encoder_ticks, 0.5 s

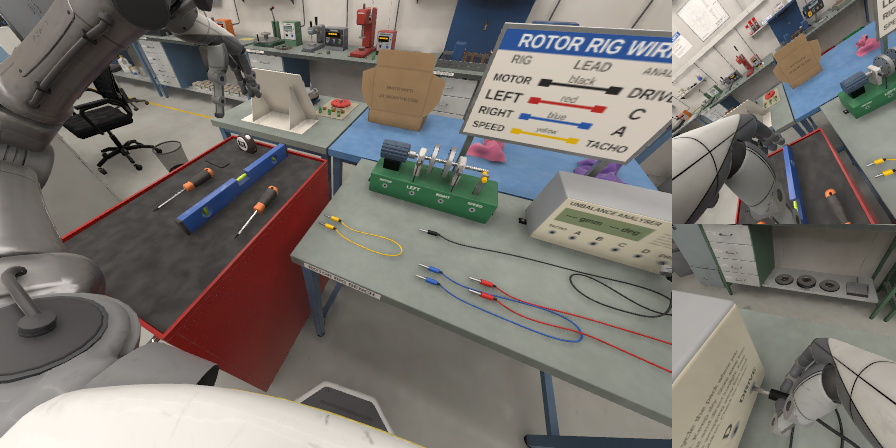R joints 42 80 -52 53 -102 54 -77, 645 -725 43, 52 24 -82, -18 -91 -38, 1, tips 17 37 123, 19 61 123, 7 48 68, -11 47 60. L joints 58 79 -17 123 81 -99 52, 569 360 389, 0 0 -100, -100 0 0, 104, tips 9 10 133, 25 -112 135, 6 -113 135, -11 -113 131. Torso joints 727. Base. Camera 131 21 564, 65 19 -74, 28 -96 0
2523,2962,1456,2655,887,2663,1175,1,17,37,123,19,61,123,7,48,68,-11,47,60,2706,2951,1852,3453,2964,925,2643,104,9,10,133,25,-112,135,6,-113,135,-11,-113,131,727,0,0,2048

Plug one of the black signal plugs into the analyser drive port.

2533,2950,1456,2633,883,2665,1164,0,18,51,118,22,48,116,7,48,68,-11,47,60,2706,2950,1852,3453,2964,925,2643,104,9,10,133,25,-112,135,6,-113,135,-11,-113,131,727,0,0,2048
